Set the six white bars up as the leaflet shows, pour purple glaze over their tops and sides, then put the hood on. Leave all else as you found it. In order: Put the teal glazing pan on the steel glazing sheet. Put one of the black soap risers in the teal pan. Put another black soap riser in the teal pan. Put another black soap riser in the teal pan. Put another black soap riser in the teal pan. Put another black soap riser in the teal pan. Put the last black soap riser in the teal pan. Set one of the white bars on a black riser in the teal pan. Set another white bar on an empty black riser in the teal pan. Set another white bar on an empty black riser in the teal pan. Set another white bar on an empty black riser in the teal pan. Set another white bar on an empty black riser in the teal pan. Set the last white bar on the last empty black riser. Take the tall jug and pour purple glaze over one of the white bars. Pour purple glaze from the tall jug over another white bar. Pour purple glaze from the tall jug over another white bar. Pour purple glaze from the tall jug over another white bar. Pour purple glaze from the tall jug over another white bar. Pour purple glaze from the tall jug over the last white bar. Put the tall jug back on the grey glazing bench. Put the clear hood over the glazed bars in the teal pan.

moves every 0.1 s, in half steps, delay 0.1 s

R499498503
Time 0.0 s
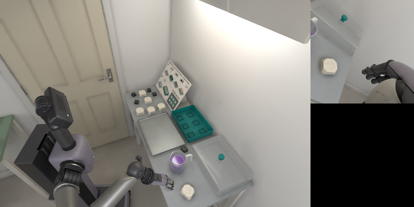C543 R500708339500600500600500503081t513490603i518589604m503590605r489590602e422676286

R493482508
R485454516
R471428527502494499500
R457412540508486498500
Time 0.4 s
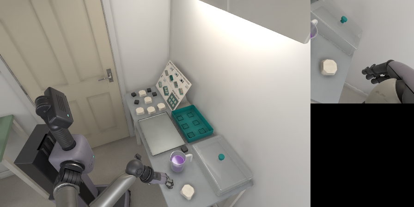C543 R499705339500600500600500503081t513490603i518589604m503590605r489590602e422675287

R447408547512476497500
R444412551518466496500
R443416552522460494500
R443420552524456495500
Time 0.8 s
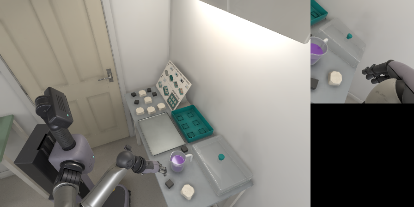C543 R491689347501600508599497517081t513490603i518589604m503590605r489590602e420672287

R441424552524454495500
R441424552524454495500
R440426555524454495500
R440426555524456495500
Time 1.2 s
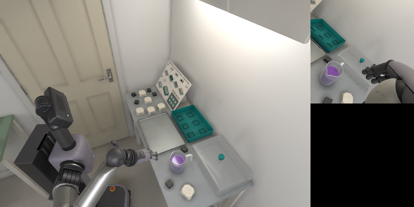C543 R481677356501598521591491541081t513490603i518589604m503590605r489590602e417672286

R440426555524456495500
R443426556524456495500
R445430553522456494500
R450436548520460495500
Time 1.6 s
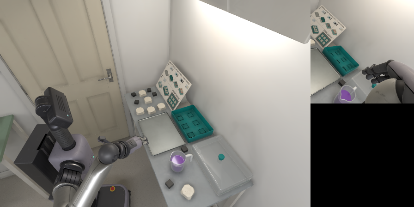C543 R472666364497594533580482558081t513490603i518589604m503590605r489590602e418671287

R462452536516470497500
R475472523
R490488511
hold
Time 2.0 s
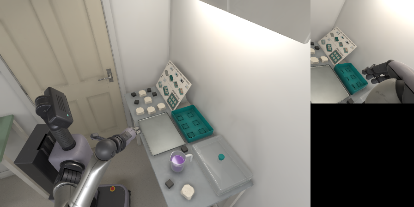C543 R465657371492591541567475570081t513490603i518589604m503590605r489590602e419670289

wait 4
R498498505
hold
hold
hold
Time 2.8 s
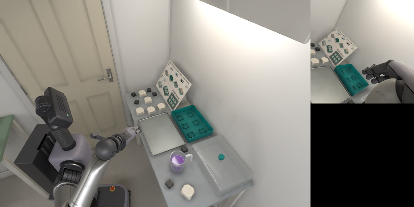C543 R465657371492591541567474570081t513490603i518589604m503590605r489590602e420669289

hold
B500501502
B502505511
B506511527
B510518543
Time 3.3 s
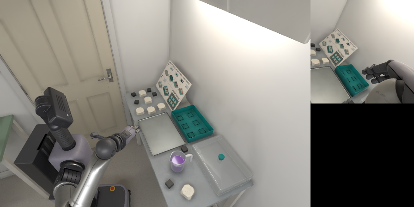C543 R465657372492591541566474571081t513490603i518589604m503590605r489590602e421669290

R507502510 B512524555
B513528562
B513528564
B512525560
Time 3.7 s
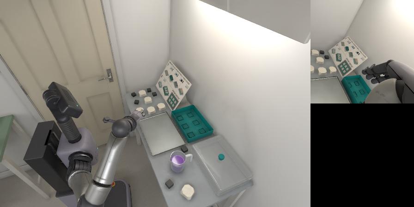C543 R470657394486591539556474579081t513490603i518589604m503590605r489590602e439669310

B510521550
B507515535
B503507517
hold
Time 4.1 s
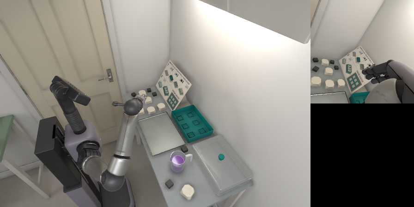C543 R471657423479591536541475588081t513490603i518589604m503590605r489590602e453669330

hold
hold
hold
hold
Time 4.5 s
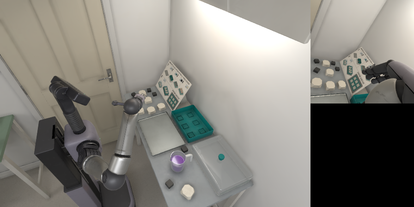C543 R470657423479591536540474588081t513490603i518589604m503590605r489590602e454669331

hold
hold
R505476506498502501500t500501501i500499501m500498500r500498500
R515460513496504502500t500510501i500490501m500490500r500490500
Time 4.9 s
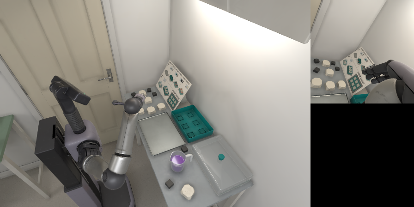C543 R470657424479591536540474588081t513490603i518589604m503590605r489590602e454669331

R533482527488512508500t500511501i500488501m500488500r500488500
R548524537478522515500t500514501i500489500m500488500r500488500
R561560544472528520500t500512500i500490499m500488500r500488500
R566580546469532519500t500512500i500489500m500488500r500488500
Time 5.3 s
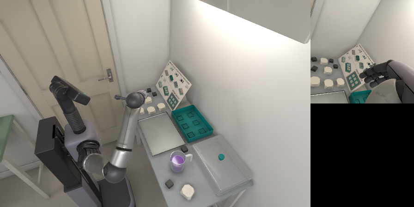C543 R474654426477592532546481587064t513501605i518577606m503578605r490578602e455665337

R569590547468534517500t500512500i500488500m500488500r500488500
R571596548467536515500t500511500i500488500m500488500r500488500
R572602550468536513500t500510500i500489500m500489500r500490500
R575606551470536507500t500505500i500495500m500495500r500495500
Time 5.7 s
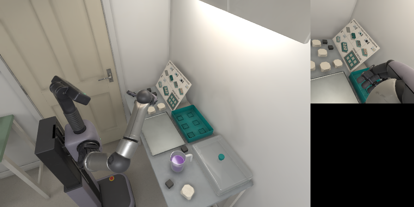C543 R486668434472594520563502578037t513515605i518564605m503564605r490564602e459663345

R575608551471536505500t500503500i500497500m500496500r500497500
R575610551474536501500i500498500
R575610551476534496500t501511497i500493498m500496499
R573610552479532492500t500505499i500497499m500498499
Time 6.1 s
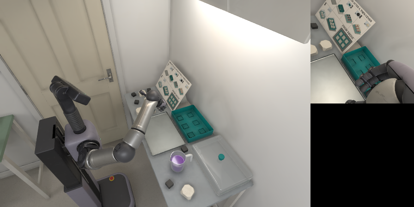C543 R498686441471595510577517562025t513520605i518557605m503557605r490558602e463663357

R573610552482528486500t500501500i500501500m500501500
R573610552485526483500t499496501e516518576
R571610552489520477500m500501501
R571608552493516472500
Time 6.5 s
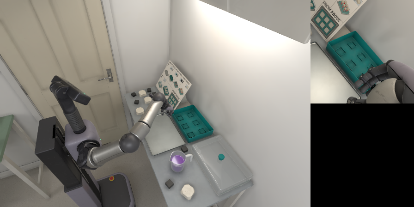C543 R511705449477597504587519546020t513524604i518556605m503556605r490557602e467665370

R570608555499512470500
R569608556502506468500
R566608559504500467500
R565608562508492465500
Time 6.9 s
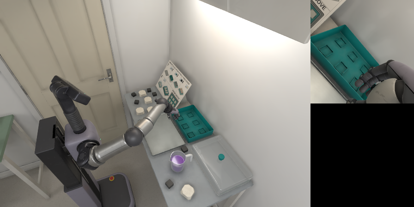C543 R524723458492600502592506538022t512522604i518556605m503556606r490557602e469671382

R560604562510484464500
R555600560512478465500
R547586553511474468500
R538572546511476472500
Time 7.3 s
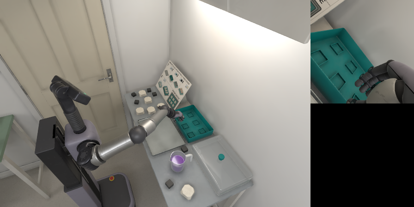C543 R534739467509599506590490542022t512522604i518556605m503556606r490557602e472682392

R524546531509482482500
hold
hold
hold
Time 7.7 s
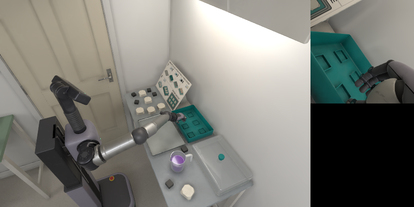C543 R541750474521597514582475552022t512522604i518556605m503556606r490557602e472690396

hold
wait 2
R497496499
hold
R499496498
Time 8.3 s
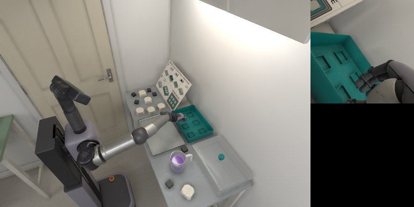C543 R541750474521597514581474552022t512522604i518556605m503556606r490557602e472691396

hold
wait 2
R492516493499500498500
R488534488
R488552488
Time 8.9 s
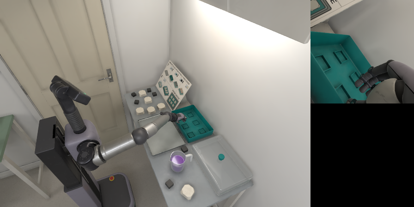C543 R541750474521597514581474552022t512522604i518556605m503556606r490557602e473691396

R492560493
R496562497
R497552499
R497536499
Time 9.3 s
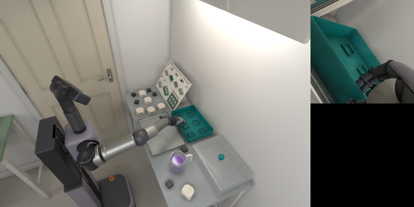C543 R540760472522597514581474553022t512522604i518556605m503556606r490557602e473694396

hold
hold
hold
hold
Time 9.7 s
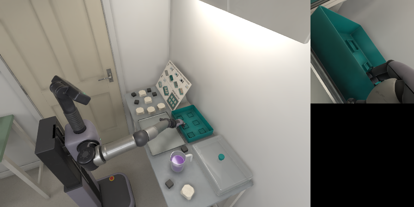C543 R540764472522597514581474553021t512523604i518556605m503556606r490557602e473697397

hold
Rt500504500i500496500m500494499r500495500
hold
Ri500496500r500494500
Rt500503500i500496500m500496500r500494500
Rt500503500i500496500m500496500r500494500
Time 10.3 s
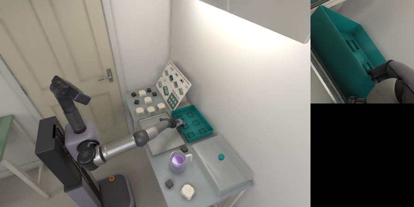C543 R540765472522597514581474553012t512527604i518552605m503551605r490552602e473697397

Ri500496500m500496500r500494500
Rt500503500i500496500m500496500r500494500
Rt500503500i500496500m500496500r500495500
Rt500504500i500495500m500496500
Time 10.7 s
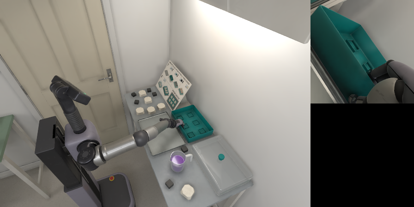C543 R540765472522597514581474553005t513529604i518548605m503546605r489545603e473697397

Rt500499500i500495500m500496500
R498498501t500503499i500497499m500500499r500497500
Rt502516494i499492496m500497498
Rt504529486i499486492m501494496
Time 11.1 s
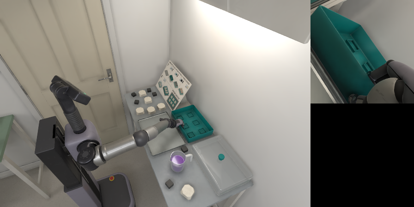C543 R540764472522597514581474553001t513530604i518545606m503543605r489542603e473697397

Rt505534480i499482490m501491496
R498484501i500480489m501491495r501496498
R497462499t504532481i501479489m500489494r501493496
R492434497t504532480i500479488
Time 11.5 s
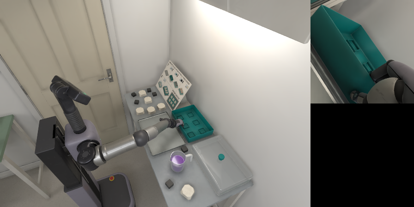C543 R540764472522597514581474553000t514535603i516544605m506543605r489540603e473697397

R485408492i499478488m498488493
R472394482t504534478i499477487r502496498
R458392471r502497499
R440408458
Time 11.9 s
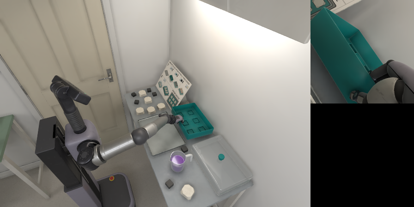C543 R537750471522597514581474553000t514534603i517544605m504542604r489539602e473687393

R423434446r501495497
R408460437
R397478438
R389490444e485460425
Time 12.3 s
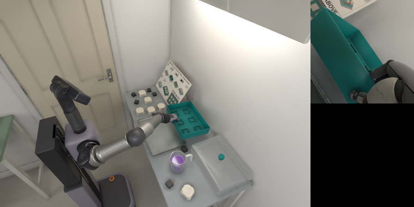C543 R527740463522597514581474553000t514534603i517544605m505542604r489539602e470673382

R385494453e486472438
R380496466e487476453
R377496479e484478472
R375500489t502534478e487480491
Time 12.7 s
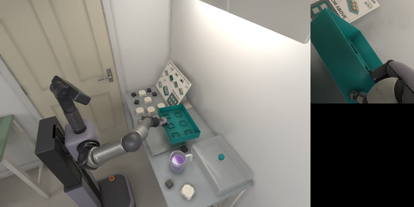C543 R507739454522597514581474553000t514534603i517544605m505542604r489539602e468667371

R375508497e489484510
R384524502e498496528
R396550505
R420568505
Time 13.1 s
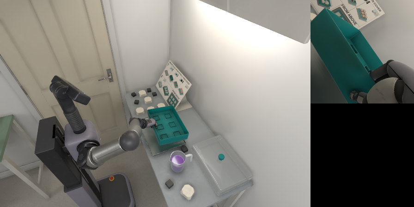C543 R487742453522597514581474552000t514534603i517544605m505542604r489539602e466664371

R447574505m500488492
R470560503
R485536501
R493514499501500497500
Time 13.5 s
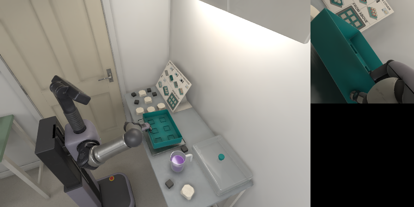C543 R479753454521597514581475553000t514534603i517544605m504542604r489539602e469669378

hold
Rt502533479m501489493
R498498501
hold
R498502501501498497500
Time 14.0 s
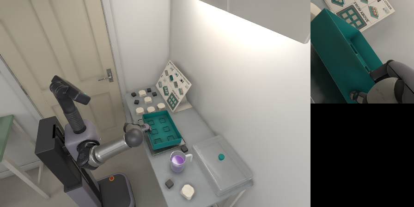C543 R478754454522597514581474553000t514534603i517544605m504542604r489539602e469671380

R496506500501496497500
R495510498500494496500
R492512497502492495500
R495512498
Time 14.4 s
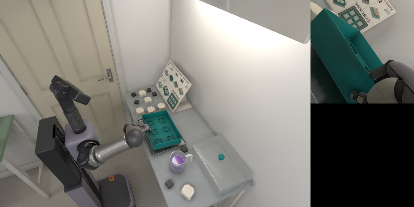C543 R478756454522596514580474554000t514534603i517544605m504542604r489539602e470671380

R495512498501496497500t501533479m501488492
R497512499
R498512501
R498512501
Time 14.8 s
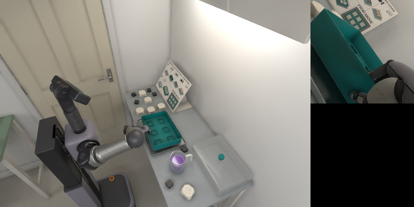C543 R478758453522596515578473556000t513534603i517544605m503541604r489539602e471673380

R498512501
R498512501
R498512501
R497512499
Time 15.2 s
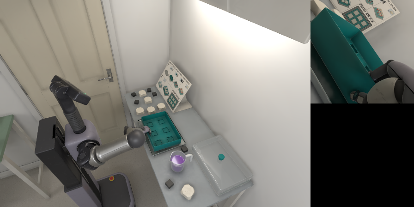C543 R478761453522596515578473556000t513534603i517545605m503542604r489539602e471675381

R497512499t500533480i499477487
R498512501
R498514501e507516501
R498514501
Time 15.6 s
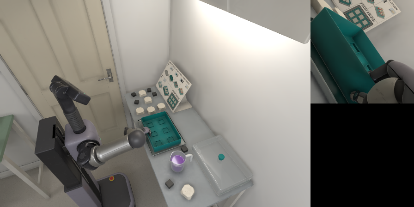C543 R478763453523596516578472556000t513534603i517544605m503542604r489539602e472677382

R500514500
R498498501
hold
hold
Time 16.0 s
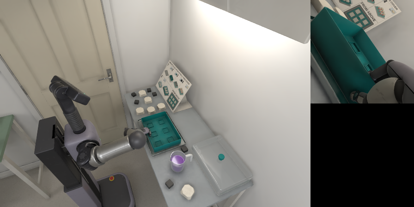C543 R477764453523596516578472556000t513534603i517545605m503542604r489539602e473678382

hold
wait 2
R500488500
R499478503
R500468504t499533480i498478487m501487491r502496498
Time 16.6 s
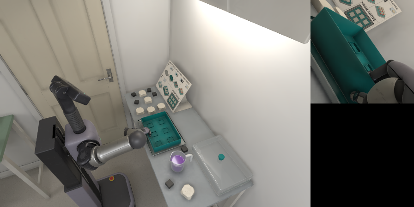C543 R477764453523596516578472556000t513534603i517544605m503542604r489539602e472678382

R500466509
R499474512
R500484513
R499502512
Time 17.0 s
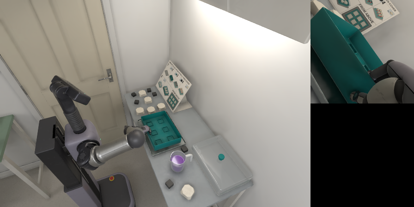C543 R478759454523596515578473556000t513534603i518544605m504541604r490539602e471674381

R500516509i498480488
R498522505
R498522501
R498516501
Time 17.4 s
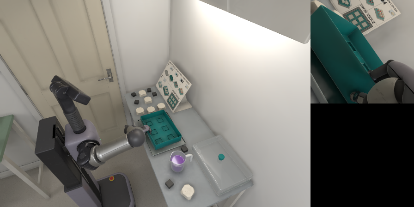C543 R478760456522596515578473556000t513534603i518544605m504542604r490540602e471676383

R498512501
hold
R500502500500500500500
hold
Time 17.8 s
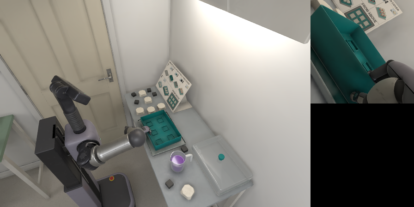C543 R478763456523596515578472556000t513534603i517544605m504542604r490540602e472678384

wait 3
R498498501
R498498501500504500500
R498498501500508500500
R498500501500510500500
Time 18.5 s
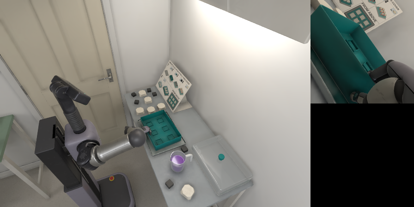C543 R478764456523596515579473556000t513534603i517544605m504542604r490540602e472678384

R498502501500510500500
R498506501
R498508501t500533480m501486490
R498514501
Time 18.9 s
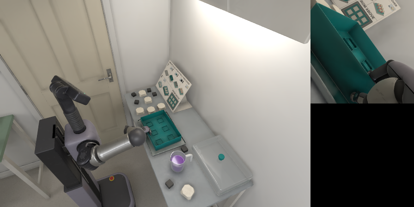C543 R478764456523596514581473552000t512534603i517544604m504542604r490541603e472678386

R498498501
hold
Ri498480489r501493496
hold
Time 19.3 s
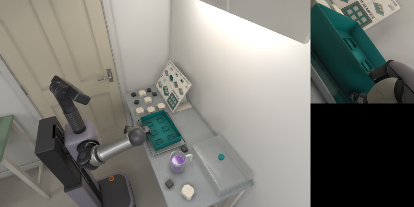C543 R478764456523596514581473552000t512534603i517544604m503542604r490541603e472678386

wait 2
R498496501500504500500
R498494501499508498500
R498492501499512498500
R498494501501512497500t501533480i497481490
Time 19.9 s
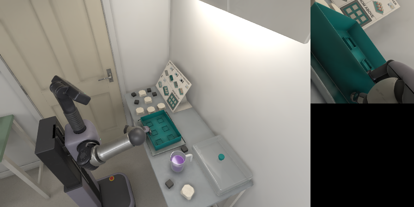C543 R478764456523596513582473550000t512534603i518544605m503542604r490541603e472678386

R498498501500510500500
R498502501
hold
hold
